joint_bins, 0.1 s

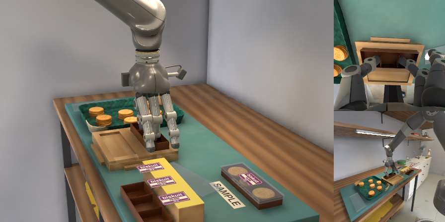R joints -23 27 -22 103 -5 62 71, 592 46 69, 0 0 -100, -5 -100 0, 48, tips 0 -37 176, 30 107 170, 0 35 178, -30 107 170. Torso joints 682. Base. Camera 225 -897 467, 38 86 -33, 91 -40 0

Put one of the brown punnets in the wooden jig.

128 129 128 128 129 127 128 56 128 128 128 128 128 128 128 128 128 128 128 128 128 128 128 128
